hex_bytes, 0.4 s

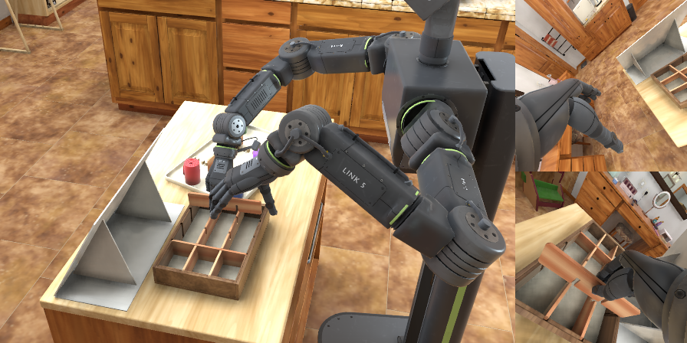R -77 936 1207, 1 100 3, -26 3 -97, 2, tips 12 32 105, 18 45 106, 3 47 107, -8 34 55, -18 33 50. L -15 617 770, 0 100 0, 100 0 -9, 81, tips 13 10 103, 18 -89 104, 3 -90 105, -11 -90 102, -24 -88 86. Base. Camera 1809, 1 57 82, 100 -1 0

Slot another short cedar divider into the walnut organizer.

7FF80683D6E67F1855FFF800800800800800800800800800800800800800800800800800800800800800000800800800800800800800800800800800800800800800800800800
